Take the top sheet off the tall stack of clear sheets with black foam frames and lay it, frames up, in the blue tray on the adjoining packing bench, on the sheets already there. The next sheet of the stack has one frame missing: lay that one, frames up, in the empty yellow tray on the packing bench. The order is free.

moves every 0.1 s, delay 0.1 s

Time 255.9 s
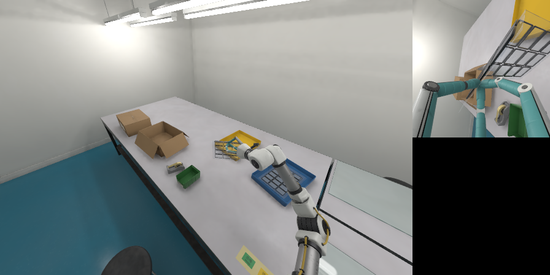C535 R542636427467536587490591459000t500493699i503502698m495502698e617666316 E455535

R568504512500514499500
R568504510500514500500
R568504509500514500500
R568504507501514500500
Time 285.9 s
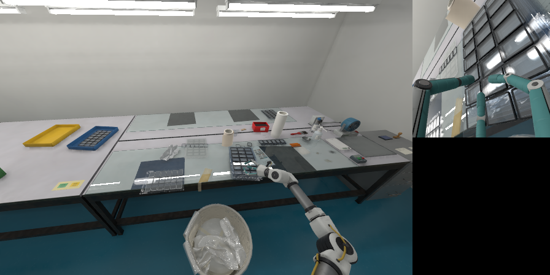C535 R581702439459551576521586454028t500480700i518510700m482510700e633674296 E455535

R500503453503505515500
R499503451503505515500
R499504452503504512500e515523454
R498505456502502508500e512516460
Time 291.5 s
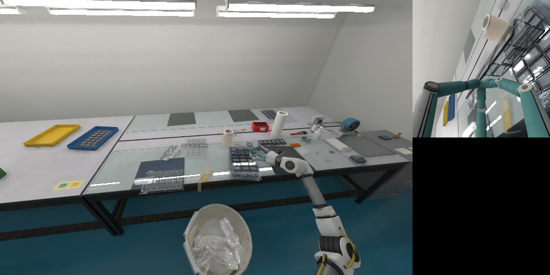C535 R581656433454537581497590457000t500493699i504502698m496503699e634672296 E455535

R499454486
R499460479
R499466476
R499474478
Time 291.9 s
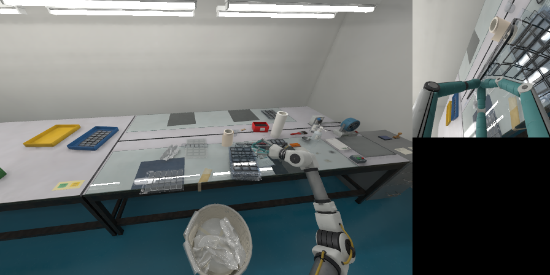C535 R581642429454537581497590458000t500493699i504502698m496503699e631668300 E455535

R499480482
hold
R499493494
hold
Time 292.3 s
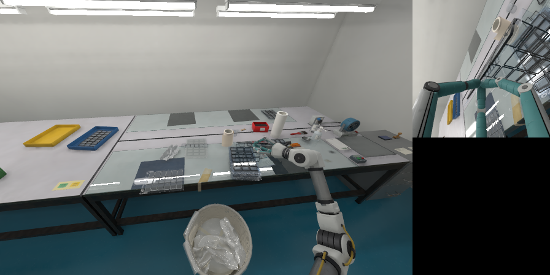C535 R581636424454536581497591458000t500493699i504502698m496503699e631668300 E455535

hold
R500498498
hold
B502501501
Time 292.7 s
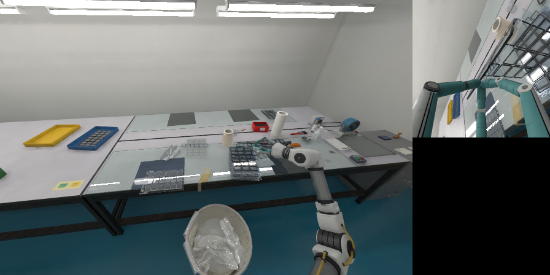C535 R580635424454537581497591458000t500493699i504502698m496503699e631668300 E455535

B508505504
B518512510
B529519515
B538525520
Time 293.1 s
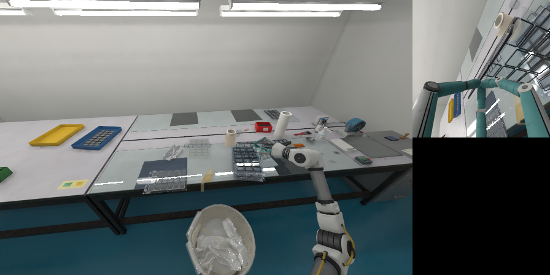C535 R579636424454536581497590457000t500493699i504502698m496503699e631668298 E455535

B545530524
B551534527
B556536530
B558537531
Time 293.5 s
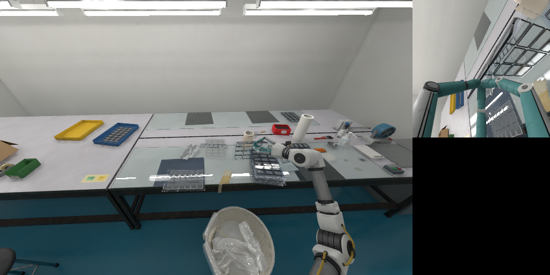C535 R579635423454536581497591458000t500493699i504502698m496503699e634668298 E455535

B557537531
B555537530
B551534528
B546530525
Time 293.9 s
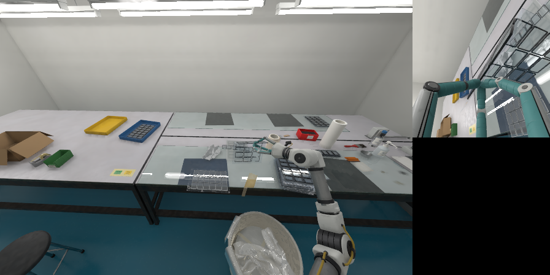C535 R580635424454537581497591458000t500493699i504502698m496503699e635668298 E455535

B538525521
B530519516
B520512511
B510506506
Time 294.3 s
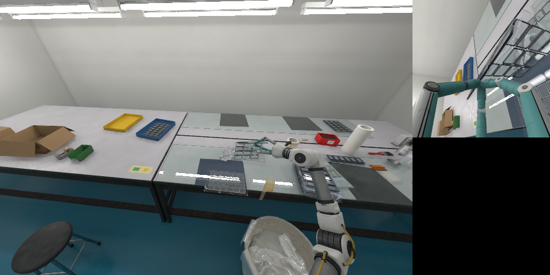C535 R581635425454537581497591458000t500493699i504502698m496503699e634668300 E455535

B503501502
B504499501
B509497503
B514497505
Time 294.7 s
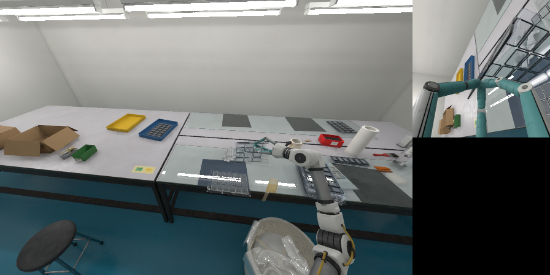C535 R581636425454536581497591458000t500493699i504502698m496503699e632668301 E455535

B518496506
B522495507
B527494508
B531492510
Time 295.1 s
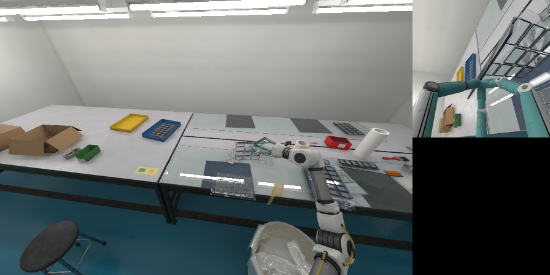C535 R581635425454536581497591458000t500493699i504502698m496503699e632668299 E455535

B535491512
B539490513
B543490514
B546489515
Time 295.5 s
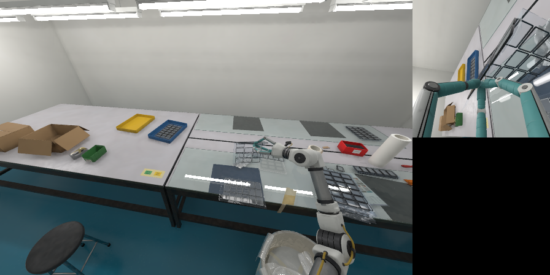C535 R581636425454537581497591458000t500493699i504502698m496503699e633668298 E455535

B549489517
B553488518
B557487518
R499498498 B560486519
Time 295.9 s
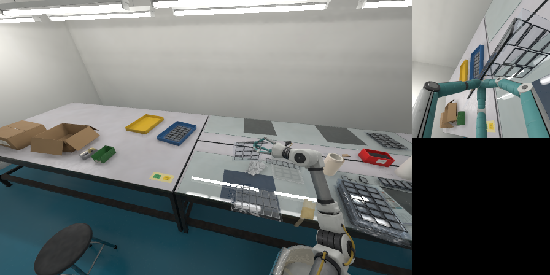C535 R581636424454537581497591458000t500493699i504502698m496503699e633668297 E455535

B562485521
B564485522
B567484522
B569484523
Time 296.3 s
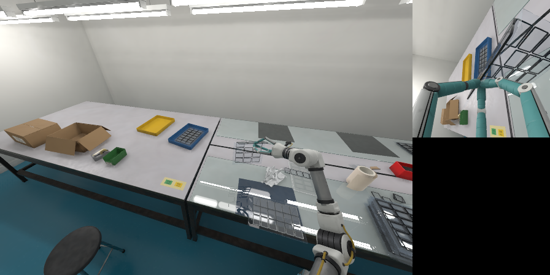C535 R581636424454537581497590458000t500493699i504502698m496503699e634668297 E455535

B571484524
B572484524
B574483524
B576483525
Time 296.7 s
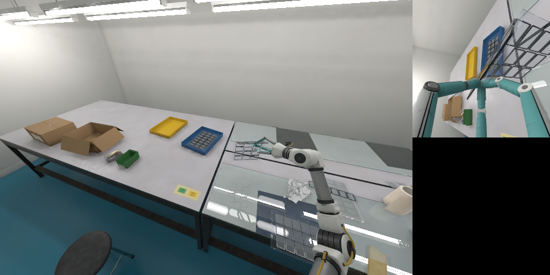C535 R580636424454537581497590458000t500493699i504502698m496503699e634668296 E455535

B577483526
B577483526
B577482526
B578482525
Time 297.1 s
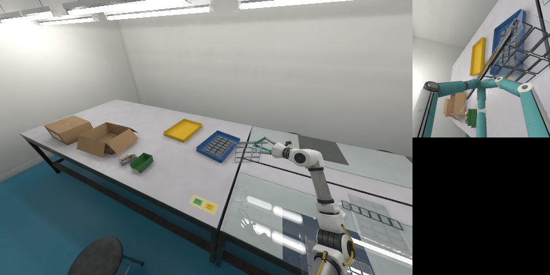C535 R580636424454537581497590458000t500493699i504502698m496503699e634668296 E455535

B578482525
B577482526
B576483526
B576483525
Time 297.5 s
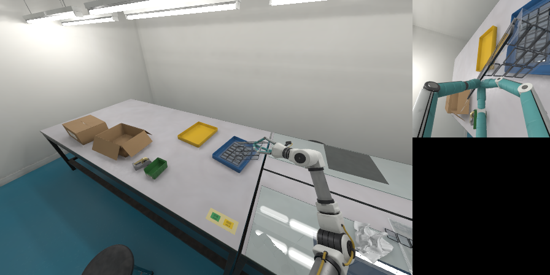C535 R580636424454537581497590458000t500493699i504502698m496503699e634668296 E455535

B575483525
B574483525
B572484524
B570484523
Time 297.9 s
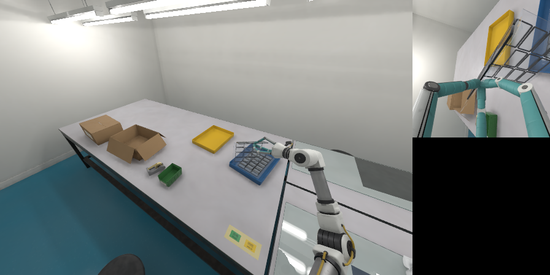C535 R580636424454537581497590458000t500493699i504502698m496503699e634668296 E455535

B568484523
B566485522
B564485521
B561486520
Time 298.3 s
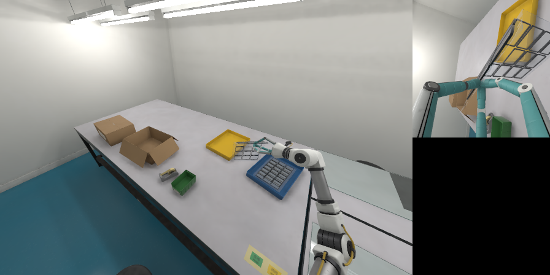C535 R580636424454537581497590457000t500493699i504502698m496503699e634668296 E455535

B558486519
B555487518
B552488517
B548489516
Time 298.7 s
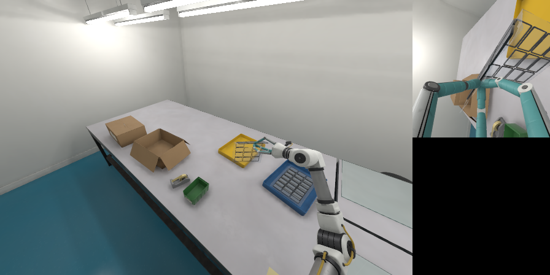C535 R580635424454537581497590458000t500493699i504502698m496503699e633668297 E455535

B544490515
B541490514
B537491513
B533492511
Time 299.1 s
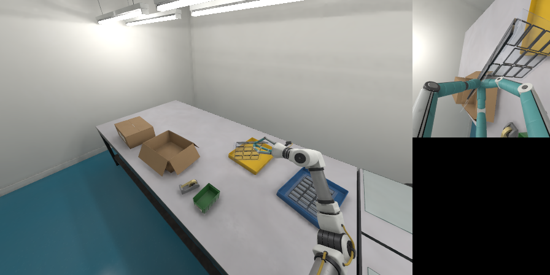C535 R580635424454537581497591458000t500493699i504502698m496503699e633668298 E455535

B529493510
B525494508
B521495507
B517496506
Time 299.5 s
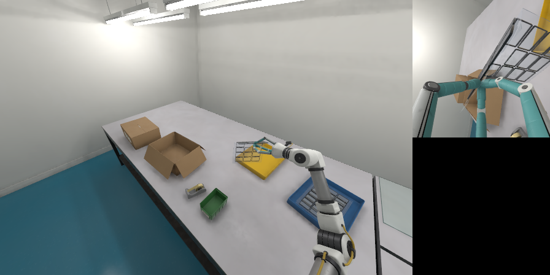C535 R581636424454537581497590457000t500493699i504502698m496503699e632668299 E455535

B512497504
B507498502
B503499501
hold
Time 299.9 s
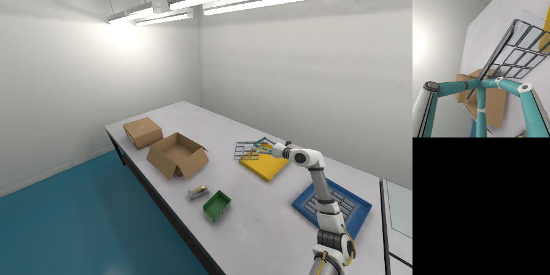C535 R580635424454537581497591458000t500493699i504502698m496503699e631668300 E455535

hold
hold
R500498498
hold
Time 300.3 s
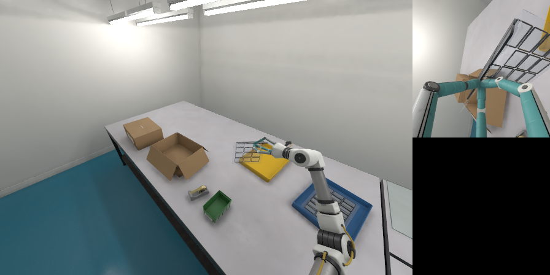C535 R580635424454537581497591458000t500493699i504502698m496503699e631668300 E455535

R501498499
R502499501500502500500
R505500504500503500500
R507501507501505500500
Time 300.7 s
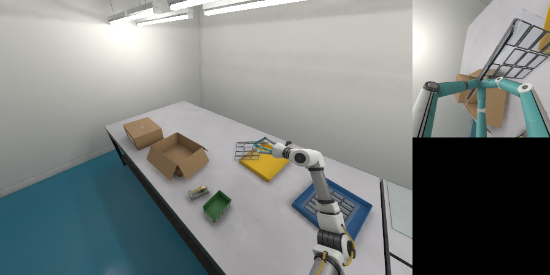C535 R581636425455537581497590458000t500493699i504502698m496503699e631668300 E455535

R510503510501507500500
R514505515501510500500
R518506521500513501500
R522507526500516501500
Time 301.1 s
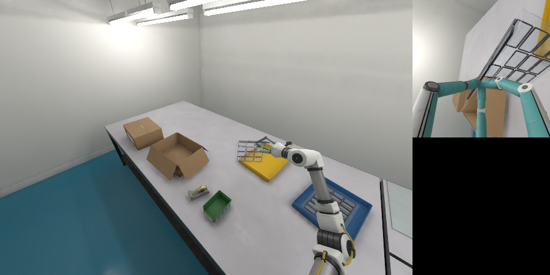C535 R585637429462536585493591458000t500493699i504502698m496503699e631668300 E455535

R526509530501518501500
R528510533501520501500
R530511535501522500500
R530511537501523500500
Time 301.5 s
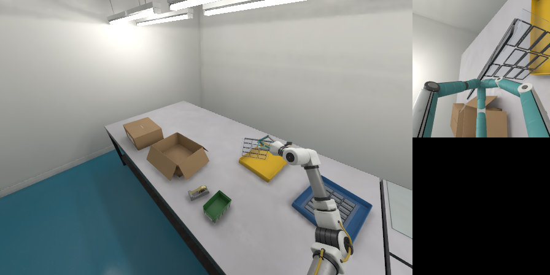C535 R595641440479536591484591461000t500493699i504502698m496503699e630666302 E455535

R531511538501523500500
R531511538501522501500
R531511537501522501500
R529511535501521501500
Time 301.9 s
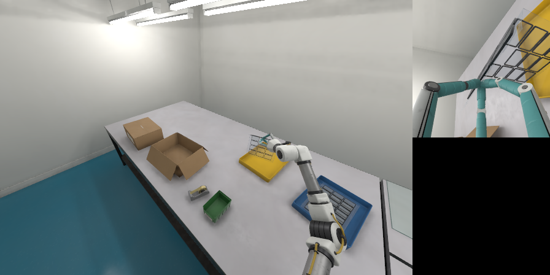C535 R607645453502535594474591466000t500493699i504502698m496503699e626663307 E455535

R526510532501519500500
R523508529501517500500
R520506524501515500500
R516504519501512500500
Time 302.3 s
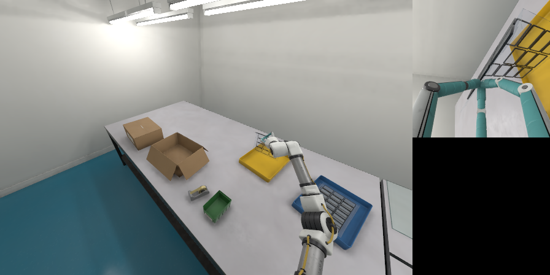C535 R617649464521535591467591473000t500493699i504502698m496503699e619657314 E455535

R512503514500510500500
R509502509500507500500
R506500505500505500500
R503499502
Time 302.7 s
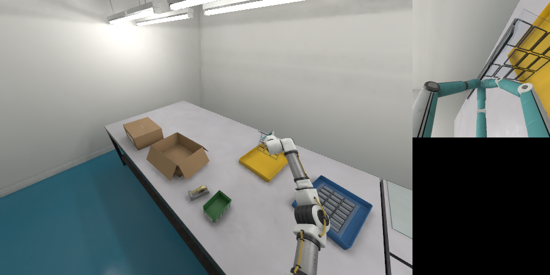C535 R622651469531535589464590477000t500493699i504502698m496503699e613653319 E455535

hold
hold
hold
hold
